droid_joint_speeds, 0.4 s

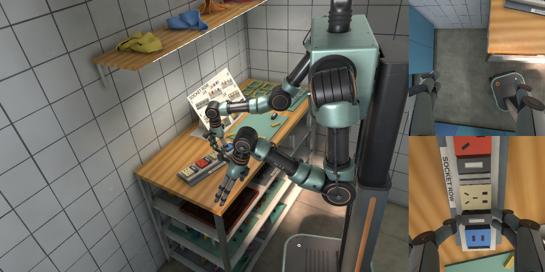R joints 28 -6 57 -5 -86 38, 560 -184 58, 0 0 -100, 83 -56 0, 50, tips 0 -34 146, 12 33 147, -12 33 147. L joints -12 5 135 5 -105 72, 385 249 216, 29 0 -96, -35 -93 -11, 126, tips 0 75 145, 12 -74 147, -12 -74 147. Torso joints 885. Base. Camera 134 1017 1011, 32 -77 -56, -95 -28 -15

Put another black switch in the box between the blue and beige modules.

[0.02, 0.00, -0.13, 0.00, 0.10, 0.01, 0.73, 0.000, 0.000, 0.000, 0.000, 0.000, 0.000, 0.000, 0.000, 0.000, 0.00, 0.00, 0.00, 0.00, 0.00, 0.00, 0.00, 0.000, 0.000, 0.000, 0.000, 0.000, 0.000, 0.000, 0.000, 0.000, 0.000, 0.000, 0.000, 0.000]
